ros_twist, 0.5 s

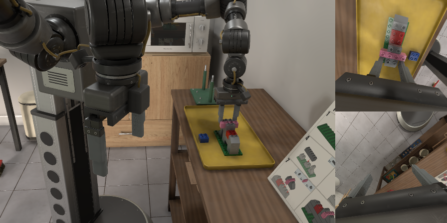R 428 -468 322, 0 0 -100, 0 100 0, 110. L 504 148 86, 0 1 -100, -88 -47 0, 42. Base. Camera 646 -823 603, -32 83 -46, 92 38 4

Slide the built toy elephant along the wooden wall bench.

right_twist: {linear: {x: 0.000, y: 0.000, z: 0.000}, angular: {x: 0.00, y: 0.00, z: 0.00}}
right_gripper: {position: 0.110}
left_twist: {linear: {x: 0.003, y: -0.005, z: 0.038}, angular: {x: 0.00, y: 0.00, z: 0.00}}
left_gripper: {position: 0.042}
cmd_vel: {linear: {x: 0.000, y: 0.000}, angular: {z: 0.000}}
